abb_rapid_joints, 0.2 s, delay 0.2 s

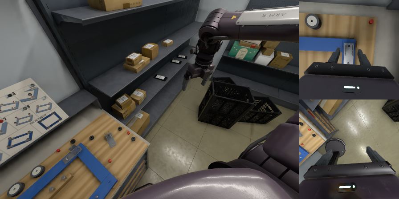R joints -28 130 23 99 -73 32 121, 468 -394 416, 0 0 -100, 0 -100 0, 110. L joints 50 82 -86 70 -62 -13 22, 286 670 111, -20 31 -93, 85 53 -1, 56. Torso joints 922. Base. Camera 130 -25 792, 64 -23 -74, -34 -94 0
T_ROB_R: MoveAbsJ [-27.6,129.9,22.7,98.8,-72.7,32.4,121.4], vmax, fine, tool0;
T_ROB_R: g_MoveTo 110.0;
T_ROB_L: MoveAbsJ [49.6,82.3,-86.2,70.4,-62.4,-13.1,22.5], vmax, fine, tool0;
T_ROB_L: g_MoveTo 55.9;
Set_torso [921.7];
Set_base [0.0,0.0,0.0];

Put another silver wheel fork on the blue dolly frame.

T_ROB_R: MoveAbsJ [-27.8,130.0,22.7,98.6,-72.6,32.5,121.4], vmax, fine, tool0;
T_ROB_L: MoveAbsJ [53.2,81.8,-82.9,81.2,-70.1,-15.4,14.4], vmax, fine, tool0;
